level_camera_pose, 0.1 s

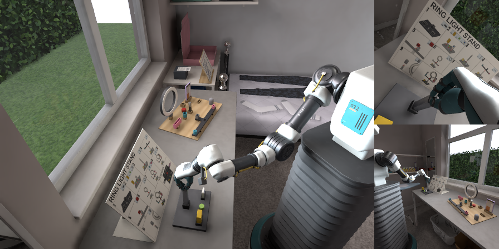R -47 833 614, -2 100 0, -98 -2 19, 0, tips 14 38 125, 21 54 126, 3 53 123, -10 41 66, -22 39 60. Base. Camera 1002, -3 63 78, 100 4 0
R488708403498600500402498519000t500500500i500500500m500500500r500500500l500500500 B500500500

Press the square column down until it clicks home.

R489712404500600500402500519000t500512496m501508506
